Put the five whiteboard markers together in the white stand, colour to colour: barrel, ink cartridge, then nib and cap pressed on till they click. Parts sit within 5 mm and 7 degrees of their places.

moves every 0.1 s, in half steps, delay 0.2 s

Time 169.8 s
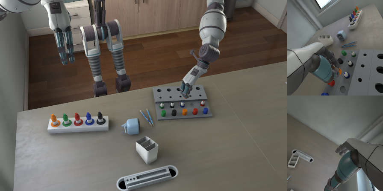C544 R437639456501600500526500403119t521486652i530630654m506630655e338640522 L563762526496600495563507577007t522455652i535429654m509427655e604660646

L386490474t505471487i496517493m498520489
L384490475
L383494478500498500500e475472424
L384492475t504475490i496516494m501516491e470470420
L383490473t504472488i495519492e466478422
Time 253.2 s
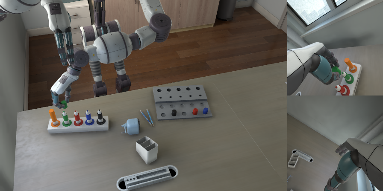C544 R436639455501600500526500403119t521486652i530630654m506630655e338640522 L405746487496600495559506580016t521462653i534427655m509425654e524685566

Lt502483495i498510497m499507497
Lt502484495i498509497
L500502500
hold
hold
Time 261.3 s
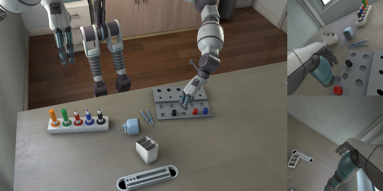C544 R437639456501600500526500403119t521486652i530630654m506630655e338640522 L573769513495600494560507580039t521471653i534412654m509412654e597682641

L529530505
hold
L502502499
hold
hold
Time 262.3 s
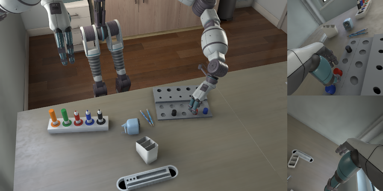C544 R437639456500600500526500403119t521486652i530630654m506630655e338640522 L582781515495600495560507580033t522468654i534415655m509415655e594689640

Lt500495500i500506500m500506500
Lt500495500i500506500m500506500
Lt500495500i500506500m500506500
Lt499500499i500506500m500501499
Li500506500
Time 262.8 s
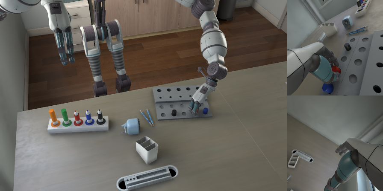C544 R437638456501600500526500403119t521486652i530630654m506630655e338640522 L582783514496600495560507580019t522462654i534423655m509423656e594690640

Lt501487496i499504498m500507497
Lt502479495i498506497m499510497
Lt502481495
Lt502480494i498508497m499510496
Lt502481495m500511496
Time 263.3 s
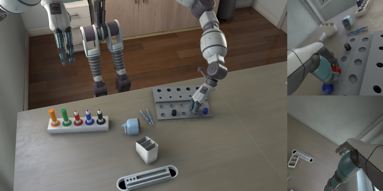C544 R437639456501600500526500403119t521486652i530630654m506630655e338640522 L582783514496600495560507580016t522460653i534425655m508423655e594690640

hold
hold
L500474500e510480505
L497446499e518466510
L483414496t501480493i499509497e523452514
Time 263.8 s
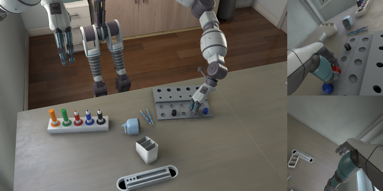C544 R437639456501600500526500403119t521486652i530630654m506630655e338640522 L582782515496600495560507580016t522460654i534425654m509424655e594689640

L459408495t501481494i499508498e522452512
L427420490e516460502
L403444486t501479493i498509497m499512495e506472491
L387466483t502477492i498511496m499513494e498484478
L383476480t502474491i498512496m499514494e495488470
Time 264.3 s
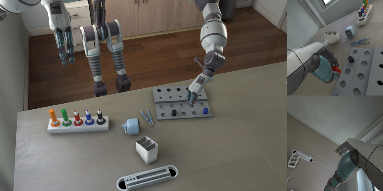C544 R437639456501600500526500403119t521486652i530630654m506630655e338640522 L569763513496600495559507580016t522460653i534425655m509423655e599679641

L379486482e491496463
L380486484e488498460
L379482482e484498456
L380484484e479500452
L379486482e476504449
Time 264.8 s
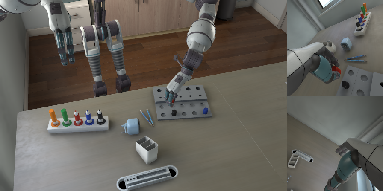C544 R437638456501600500526500403119t521486652i530630654m506630655e338640522 L540758508496600495559507580015t522460653i534426655m508424655e596677632

L382486483t502477492i497510496m500513494e473506446
L380488484t502479493i498509497m500512495e469510444
L381482481t501482494i498508497m500510496e465510442
L379484482t501479493i498509497m500512495e460514438
L379486482t501481494i498508497m500510496e456518438
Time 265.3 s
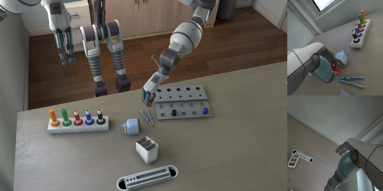C544 R437638456501600500526500403119t521486652i530630654m506630655e338640522 L510754503496600495559507580015t522460653i534426654m509424655e589678618

L381486481e452518436
L381484481e447516436
L380486484e443518437
L380484484e438518437
L380486484e434516438
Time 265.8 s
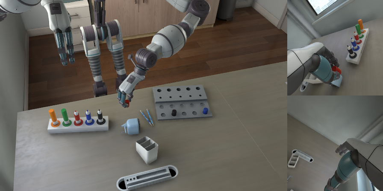C544 R437639456500600500526500403119t521486652i530630654m506630655e338640522 L480751498496600495559507580016t522460653i534426654m509424655e577683602

L380486484e428516437
L381484481e425514439
L381486481e421514439
L381486481e417512441
L381486481e414508444
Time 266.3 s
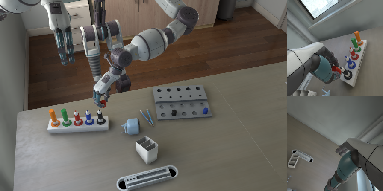C544 R437639456500600500526500403119t521486652i530630654m506630655e338640522 L450748493496600495559506580016t522460653i534426654m509424655e558686586

L385490484e411508450
L391498487t501479493i498509497m499512495e413510456
L417508489t502476492i498510497m499513495e431512471
L448516493t502474491i498511496m499514494
L478514495
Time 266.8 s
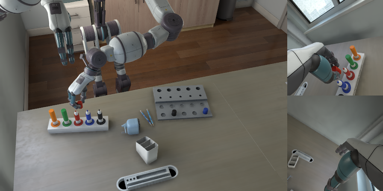C544 R437639456501600500526500403119t521486652i530630654m506630655e338640522 L422746489496600495559506580015t522460653i534425654m509424655e537688573

Lt501481494i499509497m500511495
Li499508498m500510496
hold
hold
L499506503498500497500
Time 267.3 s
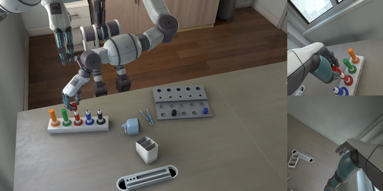C544 R437638456501600500526500403119t521486652i530630654m506630655e338640522 L420748488496600494559507580016t522460653i534426655m509423655e535690573

L499512503496500493500
L498522504
L498530501
L501536502
L500534500
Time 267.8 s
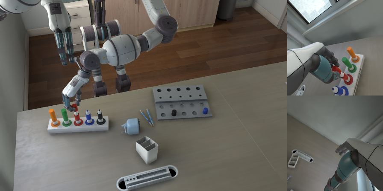C544 R437639456501600500526500403119t521486652i530630654m506630655e338640522 L419752489499600493560507580016t522460653i534426655m509423655e533691573

L500526500
L498520501
L500510500
hold
Lt502480494i498509497m499511496
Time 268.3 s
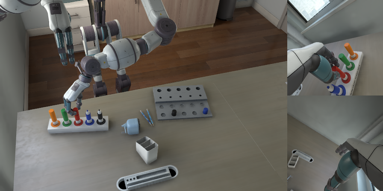C544 R437638456501600500526500403119t521486652i530630654m506630655e338640522 L419758489499600493560507580016t522460653i534426655m509423655e532695574

Lt502482495i498508497
hold
L500506500
L500514500
L500522500t501480494
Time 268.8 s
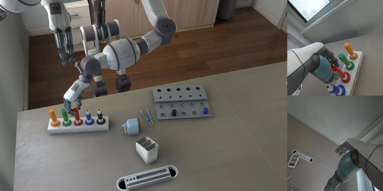C544 R437639456501600500526500403119t521486652i530630654m506630655e338640522 L420758489499600493560507580016t522461654i534426654m509424655e532695574

L500528500t502477493i498509497m500512495e496506500
L503530501t502475492i498511497m500513495
L503532501t502474491i498511496m500513494
L503534501
hold
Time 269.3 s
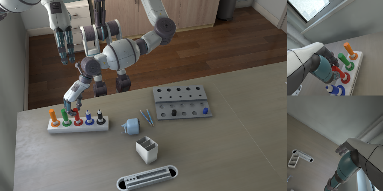C544 R437638456500600500526500403119t521486652i530630654m506630655e338640522 L419759489498600492560508580015t522460653i534426654m509424655e532695574

L504522500
L504506500
L503498498
hold
hold
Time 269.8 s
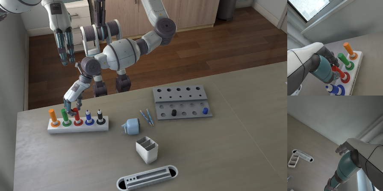C544 R437639456500600500526500403119t521486652i530630654m506630655e338640522 L419759489499600492560507580015t522460653i534426654m509423654e533695574

hold
hold
Lt502478493i498509497m499513495
Lt501486496i499506498m499508497
L500500500t500495499i499502499m500503499
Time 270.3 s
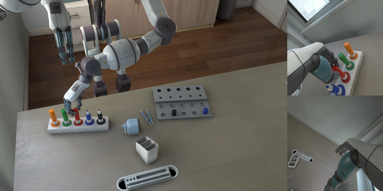C544 R437638456501600500526500403119t521486652i530630654m506630655e338640522 L420759489499600493560507580015t522460653i534426654m509423655e532695574

Lt500501500i499500500m501500500
L500500500i500499500m500499500
hold
Lt500500499i500499500m500499500
Lt500502500i500497500m500497500
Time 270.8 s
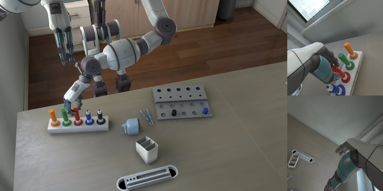C544 R437638456501600500526500403119t521486652i530630654m506630655e338640522 L420758489499600493560507580019t521462654i535424654m509421655e533695574

Lt500507500i500493500m500493499
Lt500509500i500488500m500489499
Li499490500m500493500
Li499496500m500498500
hold
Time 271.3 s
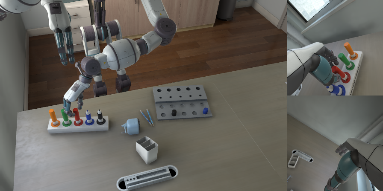C544 R437638456501600500526500403119t521486652i530630654m506630655e338640522 L420758489499600493560507580039t521470653i534412654m509411654e533694574

hold
L500474500i500501500m500501500
L506446501
L531424504e537456495
L561430510
L594454513
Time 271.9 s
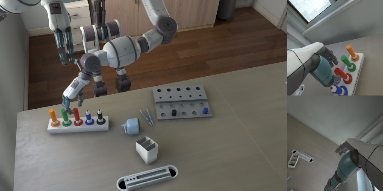C544 R437638456501600500526500403119t521486652i530630654m506630655e338640522 L421750489499600492560507580039t521471653i534413654m509412654e536690573

L612486516
L622512516503500501500e593490552
L622520516e589488557
L620522516e584488560
L618522517e579490563
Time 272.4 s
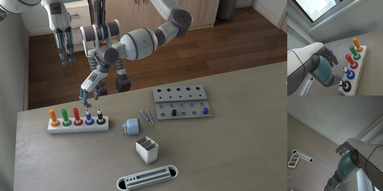C544 R437639456501600500526500403119t521486652i530630654m506630655e338640522 L448745493499600493559507580039t521471653i534413654m509413654e557685584

L618524517e574490564
L620522516501500502500e570488564
L620520516e566486565
L621522518e563484564
L619522519
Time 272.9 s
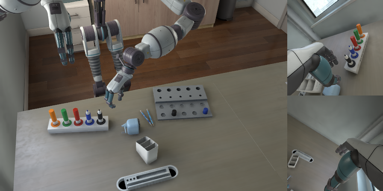C544 R437638456501600500526500403119t521486652i530630654m506630655e338640522 L478750498498600493559507580039t521471653i534413654m509413654e576683601

L620522516503500501500
L620522516
L620522516e542482558
L618522517e538482556
L618520514e533484555
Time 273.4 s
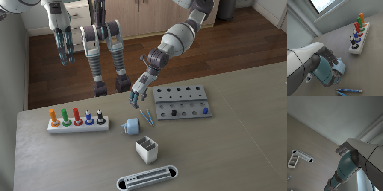C544 R437638456501600500526500403119t521486652i530630654m506630655e338640522 L507756503497600494560507580039t521471653i534413654m509413654e588679617

L620522516e530492554
L620522516e526496552
L619522519501500502500e522500550
L620520516e518502546
L620522516e513506542
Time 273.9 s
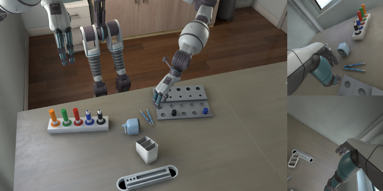C544 R437639456501600500526500403119t521486652i530630654m506630655e338640522 L537761507497600494560507580039t521471653i534413654m509413654e596677630

L618526517e509510537
L620522516e507510533
L620520516e506512527
L618522517e502514522
L618524517e500514514
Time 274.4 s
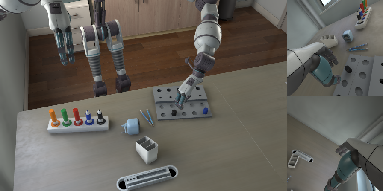C544 R437638456501600500526500403119t521486652i530630654m506630655e338640522 L567766512496600494560507580039t521471653i534413654m509413654e598679640

L617524515e497514507
L607528515e494518499
L579532511503498501500e491518494
L549530506
L523518502
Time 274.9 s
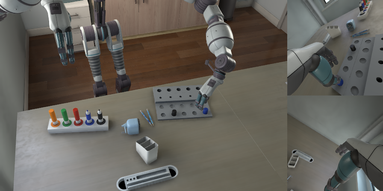C544 R437639456501600500526500403119t521486652i530630654m506630655e338640522 L594773516495600494559507580039t521471653i534413654m509413654e597684641

L507506500499500498500
hold
hold
hold
L500522500t500497500i500503500m500503500
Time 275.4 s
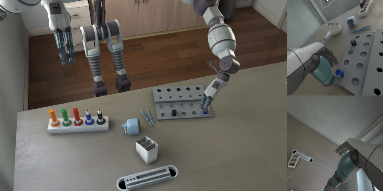C544 R437638456501600500526500403119t521486652i530630654m506630655e338640522 L597775516495600494559507580039t521471653i534413654m509413654e596685641

L500540500t500495500i500504500m500505500
L498546501i500504500m500505500
L502530499t500496500i500504500m500505500
L502514499t500496500i500504500m500505500
Li500504500m500505500
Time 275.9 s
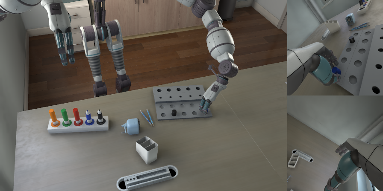C544 R437639455501600500526500403119t521486652i530630654m506630655e338640522 L597782516495600494559507580028t521466653i534418654m509418654e594689639

Lt500496500i500504500m500505500
L500500500t500496500i500504500m500499500
Lt500501500i500504500m500499500
Li500505500
Lt500491498i499503499m500506498
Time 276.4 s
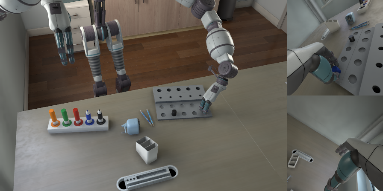C544 R437639456501600500526500403119t521486652i530630654m506630655e338640522 L597783516495600494559507580021t522463653i534423655m509421655e594690639

Lt501483496i499506498m499509497
Lt501488497i499503498m499506498
Lt501487497i499505498m500506498
Lt501485496i499507498m500507498
Lt501484495m500508497
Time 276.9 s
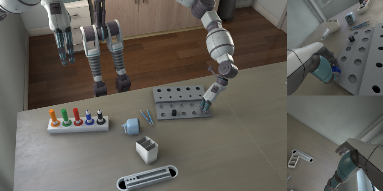C544 R437639456501600500526500403119t521486652i530630654m506630655e338640522 L597783516495600494559507580017t522461653i533424654m509423654e594690639

Lt501483495i499509497m499509496
L500486500m499510496
L500460500t501483495e514474507
L492430498e523458514
L473410496e526450519
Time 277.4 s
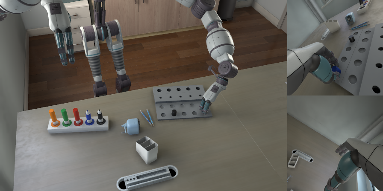C544 R437639455501600500526500403119t521486652i530630654m506630655e338640522 L597780516495600494559507580016t522461653i534425654m508424654e595688639

L444414494e522454516
L413430487t501481494
L392454484t501479493i498510497m500510496
L384476482t501477492i498511496m500512495
L383484480e498488478
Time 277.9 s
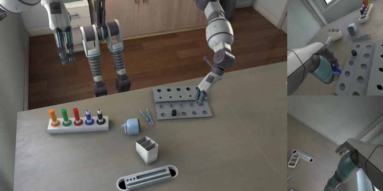C544 R437638456501600500526500403119t521486652i530630654m506630655e338640522 L581762514496600494559507580016t522461653i534425654m509424654e599678643

L381486481t501477492e496486472
L379484482e493488467
L380486484e491494463
L382484483e487494458
L381486481e484496453
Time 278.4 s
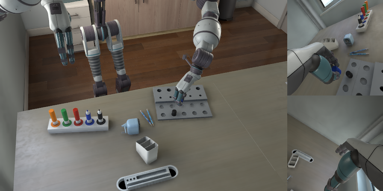C544 R437638456501600500526500403119t521486652i530630654m506630655e338640522 L551758509496600495559507580016t522460653i534425654m509424654e598675636

L379486482
L379486482
L380486484
L382484483e469504441
L382484483e464504437
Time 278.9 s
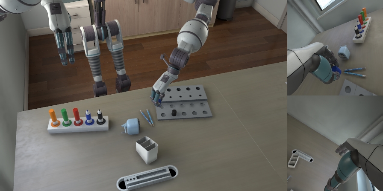C544 R437639456500600500526500403119t521486652i530630654m506630655e338640522 L522755504496600495559507580016t522460653i534425654m509424654e593675623

L381486481e460508438
L379486482e454514437
L379488482
L382486483
L380486484
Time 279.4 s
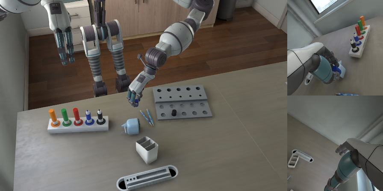C544 R437639456500600500526500403119t521486652i530630654m506630655e338640522 L492751499496600495559507580016t522460653i534425654m509424654e583678607

L382484483e439512435
L381484481
L381484481
L380486484
L382490483e423510440
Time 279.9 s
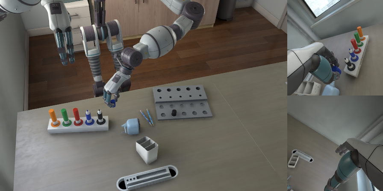C544 R437638456500600500526500403119t521486652i530630654m506630655e338640522 L462747494496600495559507580016t522460653i534425654m509424654e567682591

L385494484
L403500486
L432510491
L465514494
L487510499
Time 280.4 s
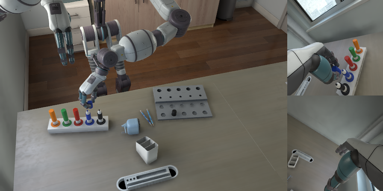C544 R436639455501600500526500403119t521486652i530630654m506630655e338640522 L436747490496600495559507580016t522460653i534425654m509424654e549685578

hold
hold
L500500500
hold
L497504499502502499500
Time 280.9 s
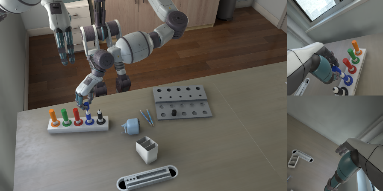C544 R437638456501600500526500403119t521486652i530630654m506630655e338640522 L435748490496600494559507580016t522460653i534425654m509424654e547686578

L498510501501502497500
L498522501501500497500
L500532500
L500536500
L502532499e496510505
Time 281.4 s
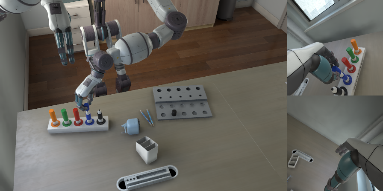C544 R437639456501600500526500403119t521486652i530630654m506630655e338640522 L434752490497600495559506580016t522460653i534425654m509424654e546688578

L500528500
L500520500
L499514503
hold
hold
